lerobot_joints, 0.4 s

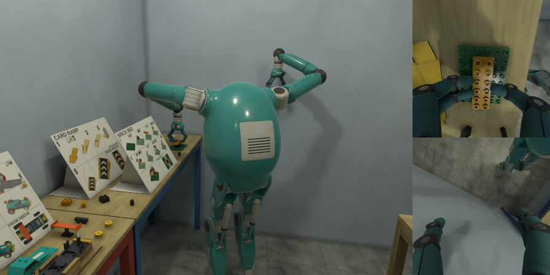R joints -52 108 98 107 -61 114 123, 293 -414 381, 0 1 -100, 0 100 1, 126, tips 0 -75 146, 12 74 147, -12 74 147. L joints 96 63 -100 105 -90 63 -63, 457 214 35, 1 1 -100, -57 -82 -1, 25, tips 0 23 130, 12 -19 131, -12 -19 131. Torso joints 465. Base. Camera -1367 690 568, 91 -34 -26, -35 -94 2
{"right_j1.pos": -52.3, "right_j2.pos": 108.1, "right_j3.pos": 98.5, "right_j4.pos": 107.3, "right_j5.pos": -61.0, "right_j6.pos": 113.6, "right_j7.pos": 123.4, "right_grip.pos": 100, "right_thumb_x.pos": 0.0, "right_thumb_y.pos": -74.9, "right_thumb_z.pos": 145.6, "right_index_x.pos": 11.5, "right_index_y.pos": 73.6, "right_index_z.pos": 146.7, "right_middle_x.pos": -11.5, "right_middle_y.pos": 73.6, "right_middle_z.pos": 146.7, "left_j1.pos": 96.3, "left_j2.pos": 62.8, "left_j3.pos": -99.6, "left_j4.pos": 105.0, "left_j5.pos": -90.4, "left_j6.pos": 63.2, "left_j7.pos": -62.5, "left_grip.pos": 20, "left_thumb_x.pos": 0.0, "left_thumb_y.pos": 22.7, "left_thumb_z.pos": 129.9, "left_index_x.pos": 11.5, "left_index_y.pos": -19.4, "left_index_z.pos": 130.7, "left_middle_x.pos": -11.5, "left_middle_y.pos": -19.4, "left_middle_z.pos": 130.7, "t1.pos": 465.4, "forward.pos": 0.0, "left.pos": 0.0, "turn_left.pos": 0.0}

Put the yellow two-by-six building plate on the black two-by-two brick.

{"right_j1.pos": -52.3, "right_j2.pos": 108.2, "right_j3.pos": 98.5, "right_j4.pos": 107.2, "right_j5.pos": -61.0, "right_j6.pos": 113.6, "right_j7.pos": 123.4, "right_grip.pos": 100, "right_thumb_x.pos": 0.0, "right_thumb_y.pos": -74.9, "right_thumb_z.pos": 145.6, "right_index_x.pos": 11.5, "right_index_y.pos": 73.6, "right_index_z.pos": 146.8, "right_middle_x.pos": -11.5, "right_middle_y.pos": 73.6, "right_middle_z.pos": 146.8, "left_j1.pos": 96.0, "left_j2.pos": 62.6, "left_j3.pos": -99.8, "left_j4.pos": 105.0, "left_j5.pos": -90.9, "left_j6.pos": 62.9, "left_j7.pos": -62.3, "left_grip.pos": 8, "left_thumb_x.pos": 0.0, "left_thumb_y.pos": 16.6, "left_thumb_z.pos": 126.7, "left_index_x.pos": 11.5, "left_index_y.pos": -14.6, "left_index_z.pos": 128.6, "left_middle_x.pos": -11.5, "left_middle_y.pos": -14.6, "left_middle_z.pos": 128.6, "t1.pos": 465.4, "forward.pos": -0.1, "left.pos": 0.1, "turn_left.pos": 0.0}
